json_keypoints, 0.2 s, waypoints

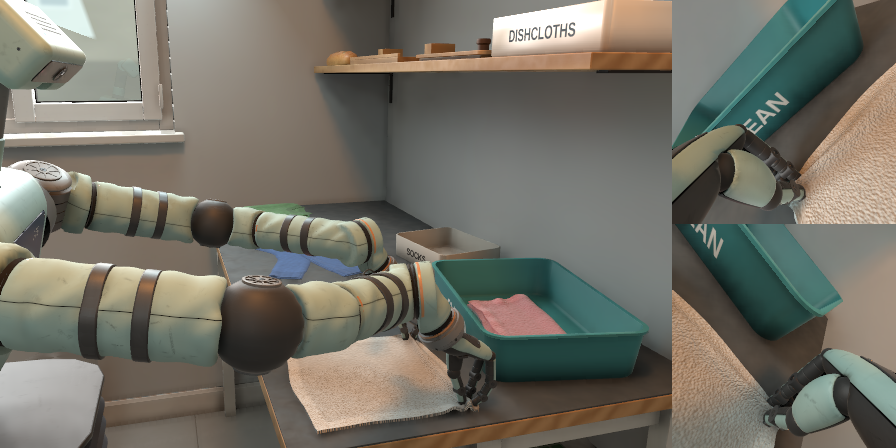R 727 -119 815, 0 0 -100, 100 -1 0, 0, tips 12 30 105, 18 42 105, 3 45 106. L 726 110 816, 0 0 -100, -100 0 0, 0, tips 13 -31 106, 18 -43 106, 5 -43 106. Base. Camera 334 -846 1272, 25 94 -24, 97 -26 0
{"right": {"points": [726.4, -119.0, 935.4, 716.7, -118.9, 815.4, 737.1, -119.1, 815.5], "thumb": [12.2, 30.2, 105.3], "index": [17.7, 41.9, 105.4], "middle": [3.2, 44.5, 105.7]}, "left": {"points": [725.9, 109.6, 935.8, 716.3, 109.7, 815.8, 736.3, 109.6, 815.8], "thumb": [13.5, -30.8, 105.5], "index": [18.3, -43.4, 105.9], "middle": [5.4, -43.2, 106.2]}, "base": [0.0, 0.0, 0.000]}

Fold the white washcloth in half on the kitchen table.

{"right": {"points": [707.7, -119.5, 947.9, 703.2, -119.2, 827.6, 723.2, -119.4, 828.5], "thumb": [17.1, 65.7, 86.4], "index": [15.3, 19.7, 93.5], "middle": [4.3, 31.8, 98.8]}, "left": {"points": [707.8, 109.0, 948.8, 703.1, 109.6, 828.4, 723.1, 109.5, 829.3], "thumb": [16.9, -66.5, 86.6], "index": [14.9, -21.1, 93.7], "middle": [4.1, -31.1, 98.3]}, "base": [0.2, 0.1, 0.000]}
